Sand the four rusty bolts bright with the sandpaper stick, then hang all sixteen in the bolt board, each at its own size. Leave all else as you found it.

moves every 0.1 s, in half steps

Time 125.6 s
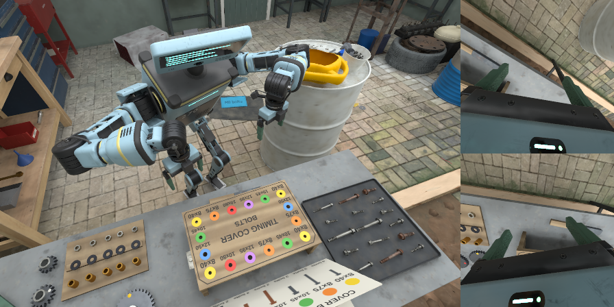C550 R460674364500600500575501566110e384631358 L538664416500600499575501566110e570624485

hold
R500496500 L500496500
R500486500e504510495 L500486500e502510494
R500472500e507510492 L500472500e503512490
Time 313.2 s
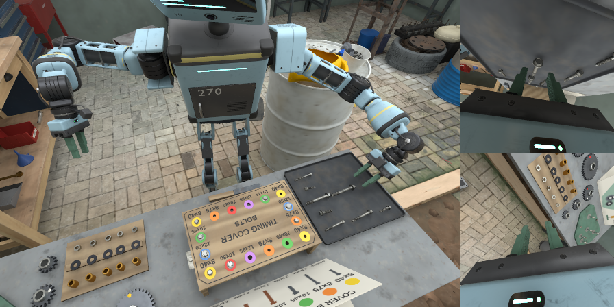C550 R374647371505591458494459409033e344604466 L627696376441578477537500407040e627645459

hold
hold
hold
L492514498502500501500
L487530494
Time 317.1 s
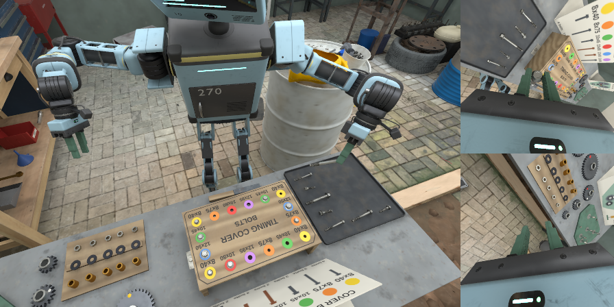C550 R374648371505591458494459409033e344604466 L585646362468587463442451435023e628635446

L427474479480528484500
L426478476480528484500
L426480476480528484500
L426484476480528482500
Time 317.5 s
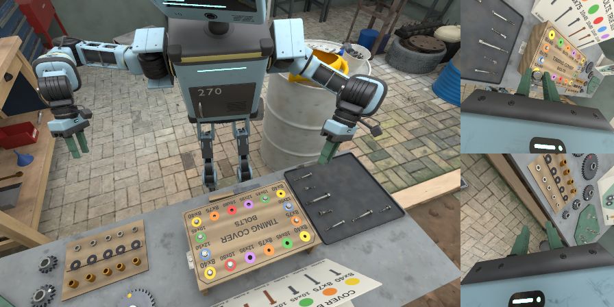C550 R374648371505591458494459409033e344604466 L569641358472585456424452456023e623638433

L423488478480526482500
L421492477480526484500
L423496478480528484500
L423498478480528482500
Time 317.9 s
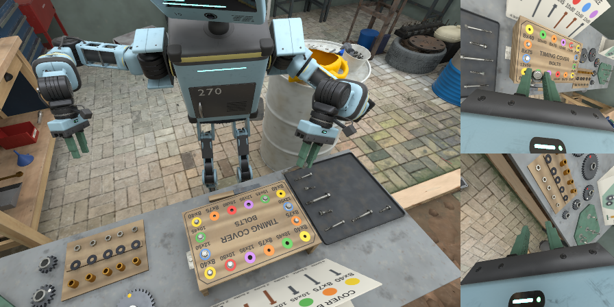C550 R374648371505591458494459409033e344604466 L553639352474582449411459480023e615639421

L423500478480528482500
L423504478480528482500
L423510478480526484500
L425514478480526484500
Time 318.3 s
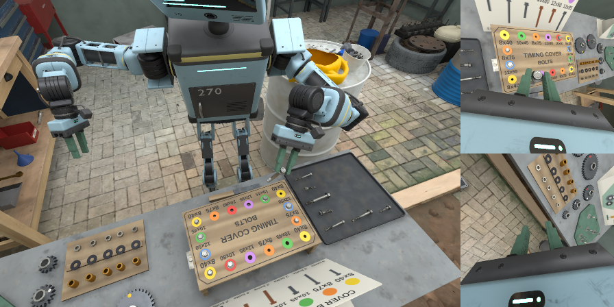C550 R374648371505591458494459409033e344604466 L536640347474578443404471504023e606640412

L425520478480528482500
L429526479480528482500
L432532482480528484500
L446538486480526484500
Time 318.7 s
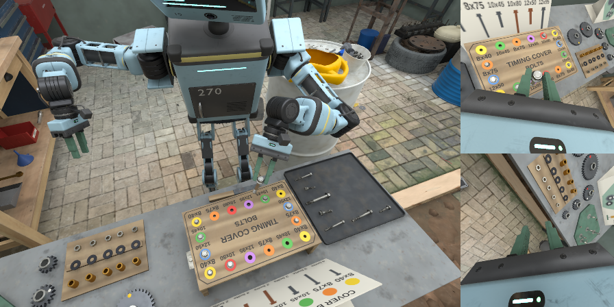C550 R374648370505591458494459409033e344604466 L520646343472572437405487527023e597643406

L461542491482524484500
L478534496487518488500
L490522497492512493500
L498510499
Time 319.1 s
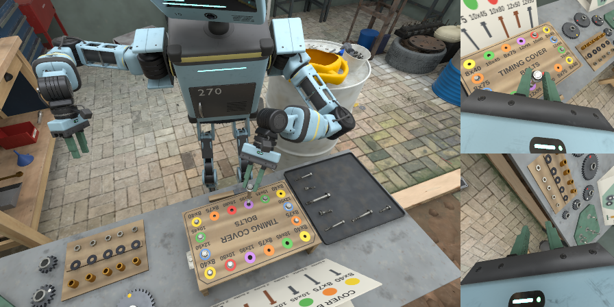C550 R374648371505591458494459409033e344604466 L514653341469568433409499541023e596646407

hold
L500500500500500500500
L500500500
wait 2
L501506502498500499500
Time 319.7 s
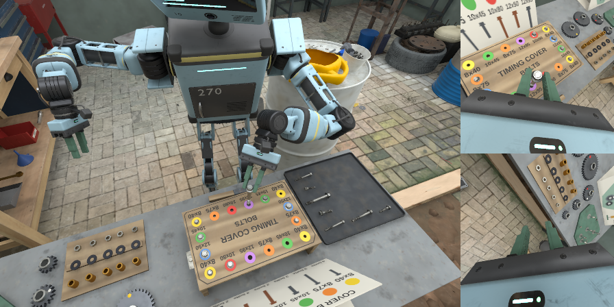C550 R374648371505591458494459409033e344604466 L514653341469568433409500542023e596646407

L503514505
L501520504498500499500
L499522502
L500530500
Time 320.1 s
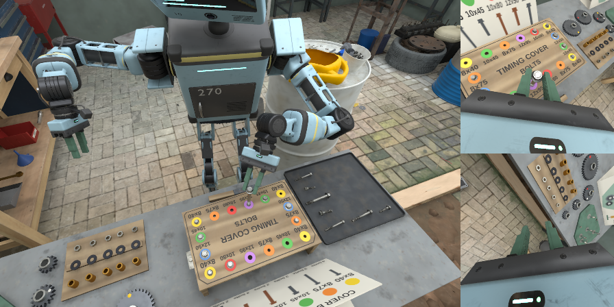C550 R374648371505591458494459409033e344604466 L514658342470567433409501542023e597649409

L500540500
L502554501
L502560501
L500562500
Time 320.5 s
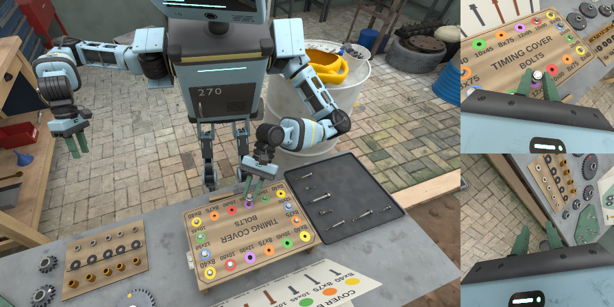C550 R374648371505591458494459409033e344604466 L515668341470567433409501541023e597654413

L499556502
L499540502
L500524500
L500512500
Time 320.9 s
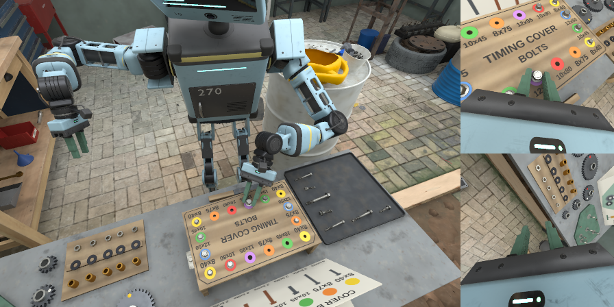C550 R374647371505591458494459409033e344604466 L515678341470567433409501541023e597658416

hold
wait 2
L500500500500500500512
hold
hold
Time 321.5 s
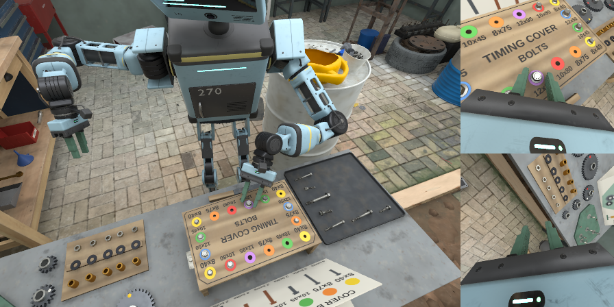C550 R374648371505591458494459409033e344604466 L515678341470567433409501541034e597658416

hold
L499494502
L501486502e506488493
L507470504502498501500
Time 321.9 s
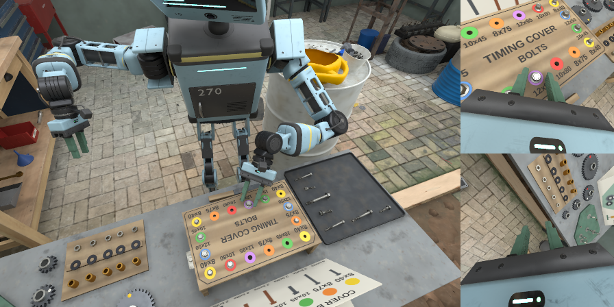C550 R374648371505591458494459409033e344604466 L515677342470567433409501541035e597657416

L514454508503494503500
L522444511508488507500
L529442515515482513500
L535444514518476518505
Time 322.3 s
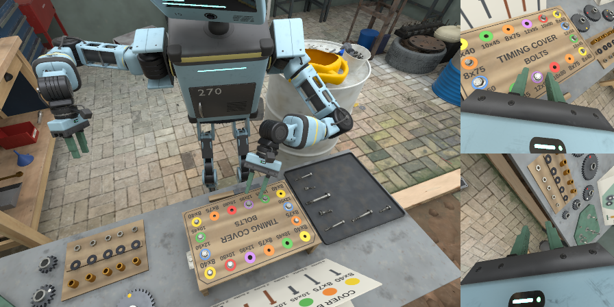C550 R374648371505591458494459409033e344604466 L519665344471570434406493533035e599653414

L542448514518474518500
L546452515520474516500
L549456516520474516500
L553460518520474518500
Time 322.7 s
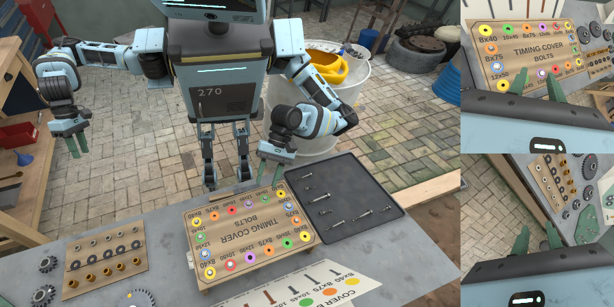C550 R374648371505591458494459409033e344604466 L529655348474575440404477512040e603649415

L556464516520474518500
L558468517518474518500
L560472517518474516500
L561476518520474516500e535478525
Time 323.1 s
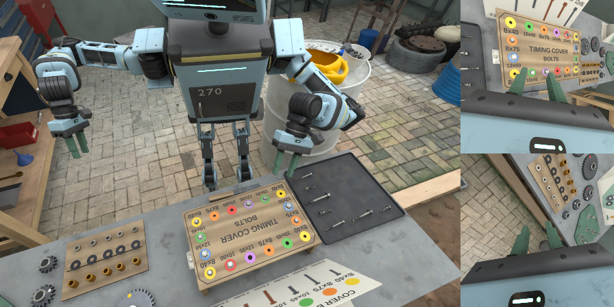C550 R374648371505591458494459409033e344604466 L541647352474580445408463490040e609645419

L564478516520474518500
L566480517520472518500
L566486517520474518500
L566490517518474518500
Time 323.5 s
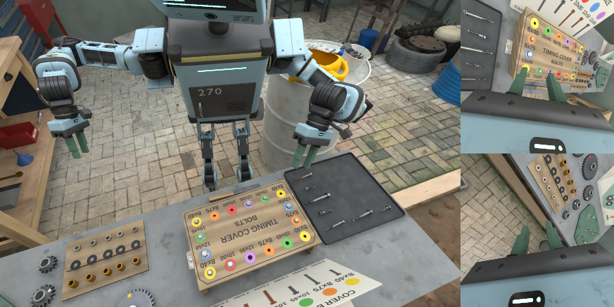C550 R374648371505591458494459409033e344604466 L555643356473584452418454466040e617641426

L566496517518474516500
L566498517520474516500
L566504517520474518500
L566510517520474518500
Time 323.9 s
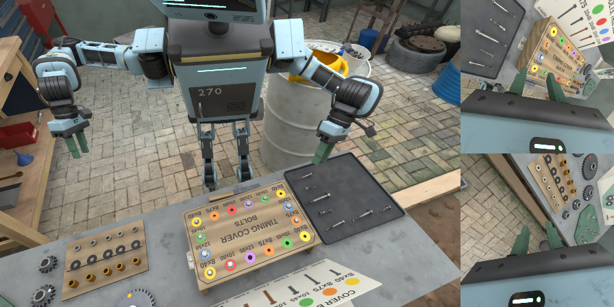C550 R374648371505591458494459409033e344604466 L568642359471586458431451447040e623639435

L566516517518474518500
L562522516518474516500
L560528515520474516500
L557534512520474518500
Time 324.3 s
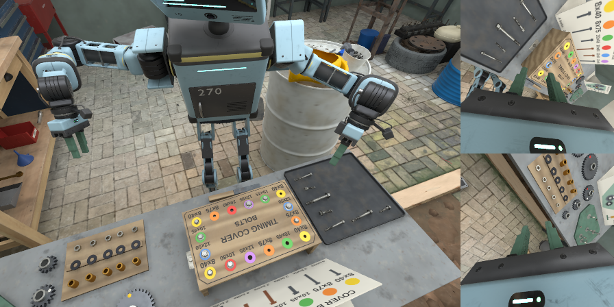C550 R374648371505591458494459409033e344604466 L584647363466587465453452426040e628637445

L552540513518474518500
L549548512518474518500
L543552510520474516500
L535558508520474516500
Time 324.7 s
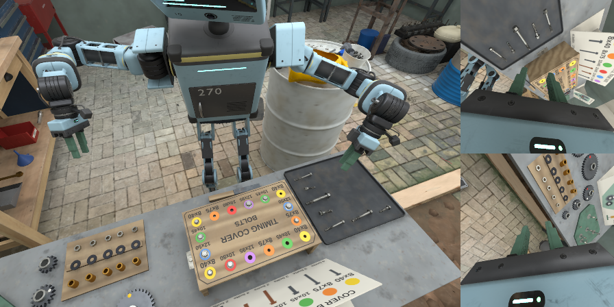C550 R374647371505591458494459409033e344604466 L594657366460587470475459412040e630636453

L527562506520474518500
L523564507518474518500
L517564505518474518500
L512566503518474516500e490530505
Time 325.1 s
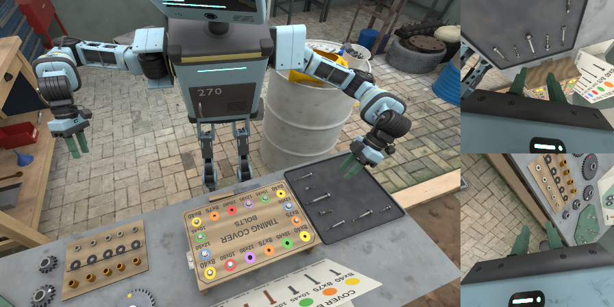C550 R374647371505591458494459409033e344604466 L599671367453585474498470405040e629639457

L506568502520474516500
L502568501520474518500
L500568500518474518500
L496564499518474516500
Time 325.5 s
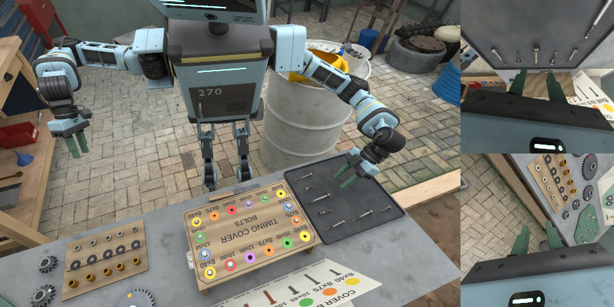C550 R374647370505591458494459409033e344604466 L600686367447581476520485403040e626647457

L494558498518476516500
L494544498514480515500
L496528499510486509500
L498514499505492504500
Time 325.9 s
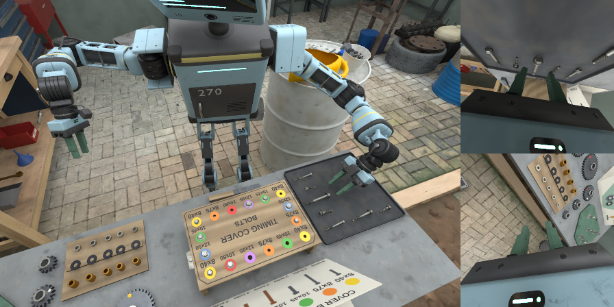C550 R374647370505591458494459409033e344604466 L599696367442578477535499406040e624651456

L500506500
hold
L500500500500500500500
hold
hold
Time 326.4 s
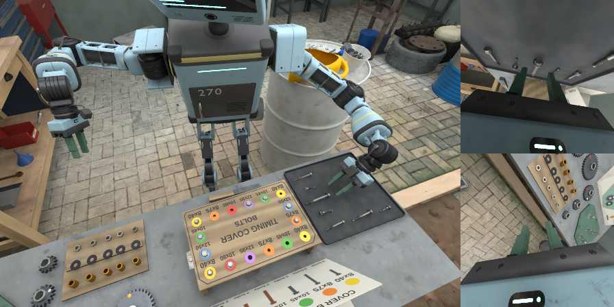C550 R374648371505591458494459409033e344604466 L599696367442578477537500407040e623652456

L494514498
L488528497
L487536496
L487536496499500502500
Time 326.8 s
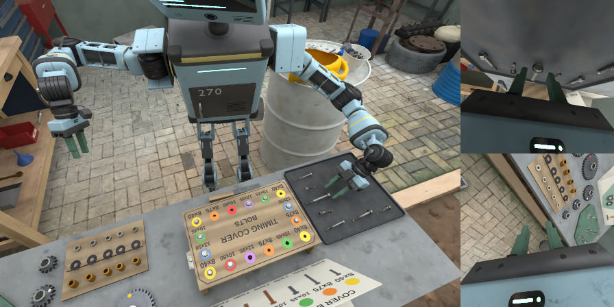C550 R374648371505591458494459409033e344604466 L597702366442578477537500407040e622654456

L488530497
L492522498
L496512499
L498506499
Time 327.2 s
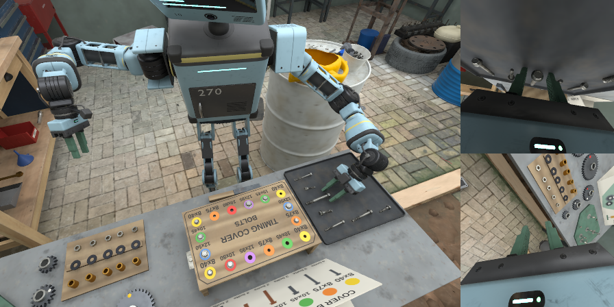C550 R374648371505591458494459409033e344604466 L595706365441578477537500407040e620656455

hold
hold
L500500500500500500460
hold
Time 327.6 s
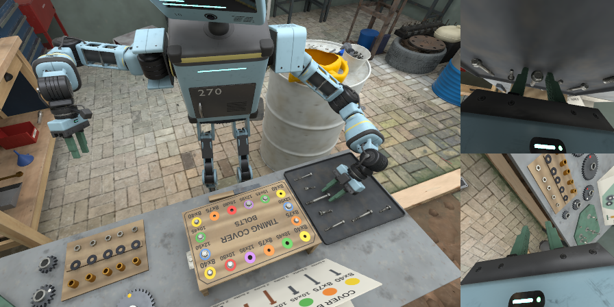C550 R374648371505591458494459409033e344604466 L595707365441578477537500407029e620657455

hold
hold
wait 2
L501488498
L501474498501502498500
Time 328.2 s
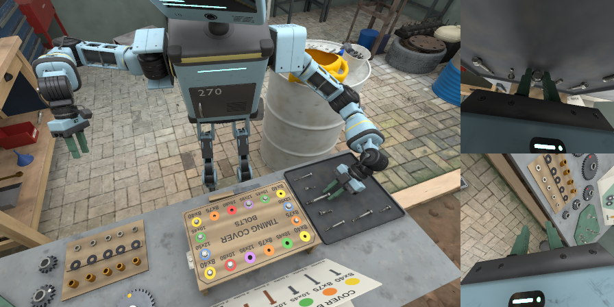C550 R374648371505591458494459409033e344604466 L595706365441578477537500407023e620656455

L499450498497506495500
L497434497492512491500
L495424494487518486500
L492424491484524483500
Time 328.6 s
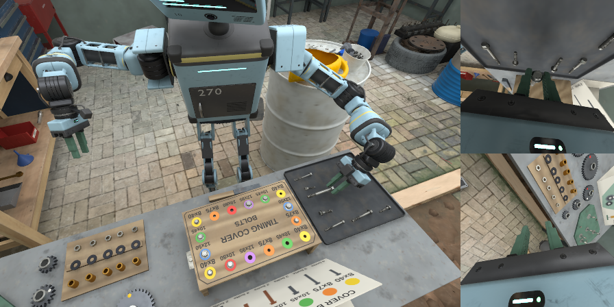C550 R374647371505591458494459409033e344604466 L595691364446581477526491404023e624651454

L489422486483526480500
L486424485483526480500e504482478
L480424482481526480500
L477428479481526480500
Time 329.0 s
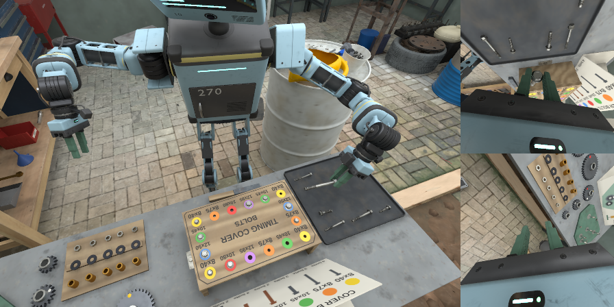C550 R374647371505591458494459409033e344604466 L591674361455586476504475403023e625646450

L472432473483526478500
L469432470483526478500
L463436469483526480500
L460440465481526480500
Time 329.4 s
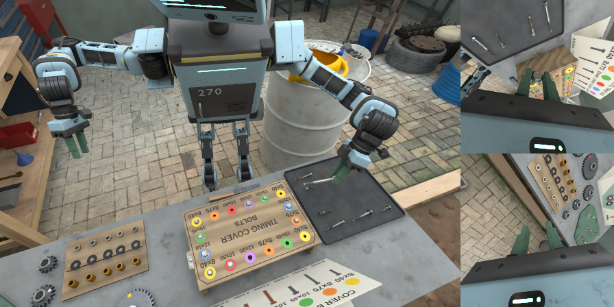C550 R374648370505591458494459409033e344604466 L584660355464589473481464409023e623643440

L455446462481526480500
L453448459483526480500
L450452458483526480500
L448458456481526480500
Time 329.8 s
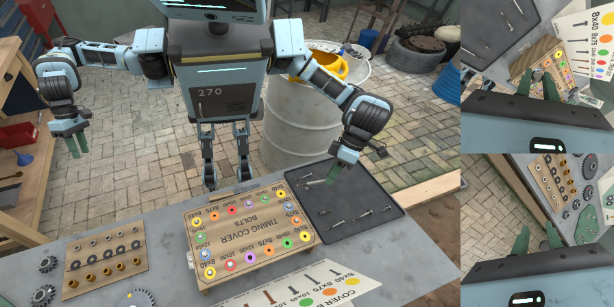C550 R374648370505591458494459409033e344604466 L573649346472590467458457420023e618640426

L444462455481526478500
L443466454483524478500
L441470452483526480500
L441476452481526480500
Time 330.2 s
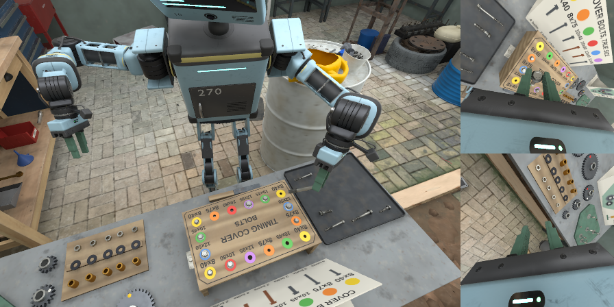C550 R374648370505591458494459409033e344604466 L561643336480589460436457436023e609636413

L439480451481526480500
L439482451481526480500
L438486449481526480500
L438492449483526478500
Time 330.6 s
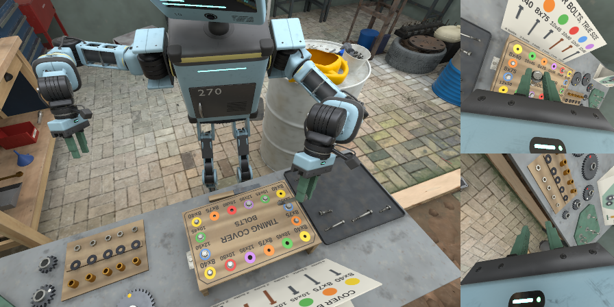C550 R374648371505591458494459409033e344604466 L548639325485586451419461456023e600633403

L437496451483526478500
L437498451481524480500
L437502451481526480500
L435508450481526480500
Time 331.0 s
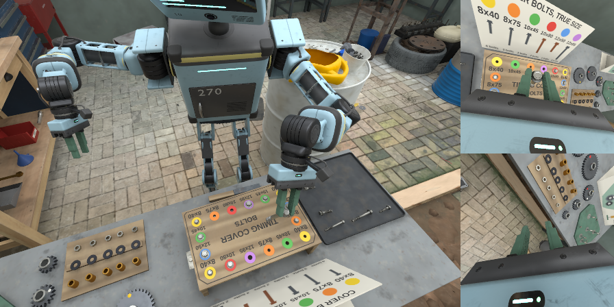C550 R374648371505591458494459409033e344604466 L536639315489582443408470475023e590630396

L437512451483526480500
L437518451483526480500
L441526454481526480500
L444534457481526478500
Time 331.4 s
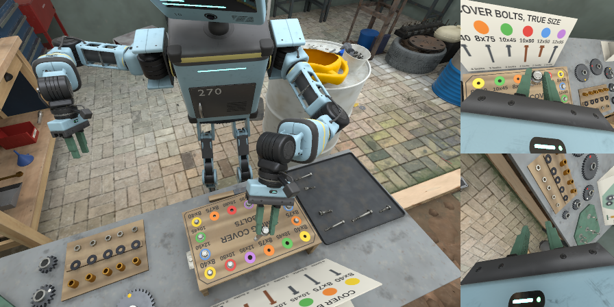C550 R374648370505591458494459409033e344604466 L520644303489574434401485500023e579629391

L456540466483524480500
L467542476484524483500
L483536487487518486500
L493524494492512491500
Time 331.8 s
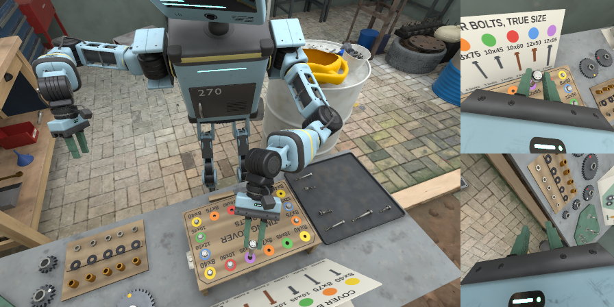C550 R374648370505591458494459409033e344604466 L514652298488569428401499515023e575632390

L498512499
hold
hold
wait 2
L499508502499500498500
